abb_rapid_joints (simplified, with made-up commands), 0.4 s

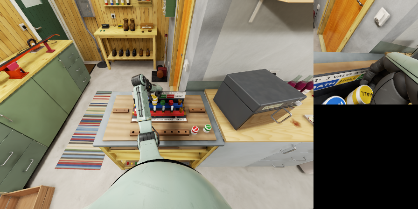R joints -18 36 87 -34 -101 46, 731 102 1039, -1 -3 -100, 74 -67 1, 35, tips 20 28 148, 31 82 150, 8 82 150, -13 51 68. Torso joints 703. Base. Head 7 49. Camera 108 10 1680, 65 8 -75, 12 -99 0
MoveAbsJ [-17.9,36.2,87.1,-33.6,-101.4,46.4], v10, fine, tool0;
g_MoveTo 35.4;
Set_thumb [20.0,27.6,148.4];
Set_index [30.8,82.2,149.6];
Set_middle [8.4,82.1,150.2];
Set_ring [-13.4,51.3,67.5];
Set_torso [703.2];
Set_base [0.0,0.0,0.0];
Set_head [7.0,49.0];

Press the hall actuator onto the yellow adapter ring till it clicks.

MoveAbsJ [-17.9,35.9,86.7,-33.5,-100.8,46.9], v20, fine, tool0;
g_MoveTo 21.0;
Set_thumb [22.5,52.6,141.4];
Set_index [29.2,70.1,146.6];
Set_middle [7.9,68.6,145.8];
Set_ring [-13.4,50.5,68.1];
Set_head [6.9,49.0];
